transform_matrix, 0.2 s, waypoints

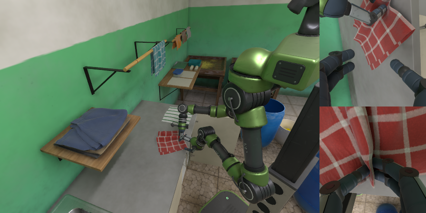R 509 137 927, 3 4 -100, 73 -69 0, 0, tips 0 -12 145, 12 5 146, -12 7 145. L 398 212 998, 80 21 -56, -54 -13 -83, 58, tips 0 38 145, 12 -37 146, -12 -37 147. Base. Camera -168 761 1838, 69 -46 -56, -58 -81 -5
right matrix: 0.687 0.726 0.033 0.509 0.725 -0.688 0.038 0.137 0.050 -0.002 -0.999 0.927; gripper: 0.000; thumb: 0.000 -0.012 0.145; index: 0.012 0.005 0.146; middle: -0.012 0.007 0.145
left matrix: 0.250 -0.543 0.802 0.398 -0.968 -0.132 0.212 0.212 -0.010 -0.829 -0.559 0.998; gripper: 0.058; thumb: 0.000 0.038 0.145; index: 0.012 -0.037 0.146; middle: -0.012 -0.037 0.147
base: 0.000 0.000 0.000

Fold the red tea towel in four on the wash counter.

right matrix: 0.687 0.726 0.032 0.508 0.725 -0.688 0.036 0.136 0.048 -0.002 -0.999 0.923; thumb: 0.000 0.011 0.132; index: 0.012 -0.013 0.137; middle: -0.012 -0.008 0.138
left matrix: 0.414 -0.474 0.777 0.366 -0.910 -0.216 0.353 0.188 0.001 -0.854 -0.521 0.980; gripper: 0.059; index: 0.012 -0.038 0.146; middle: -0.012 -0.038 0.147
